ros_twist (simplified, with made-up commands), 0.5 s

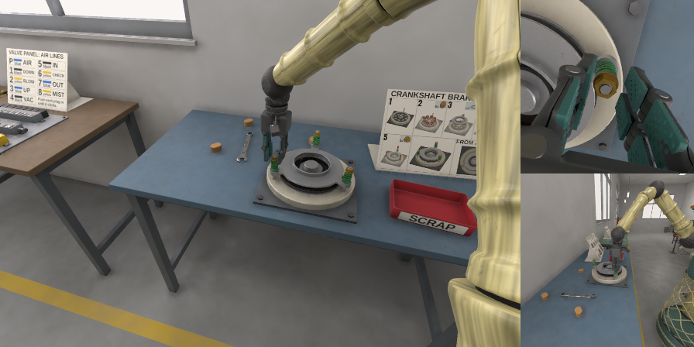R 776 -257 143, 0 0 -100, 61 79 0, 31. Base. Camera 133 -24 608, 75 -22 -62, -28 -96 0

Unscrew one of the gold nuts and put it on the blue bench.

twist: {linear: {x: -0.002, y: -0.001, z: 0.002}, angular: {x: -0.02, y: 0.00, z: -2.03}}
gripper: {position: 0.031}
cmd_vel: {linear: {x: 0.000, y: 0.000}, angular: {z: 0.000}}
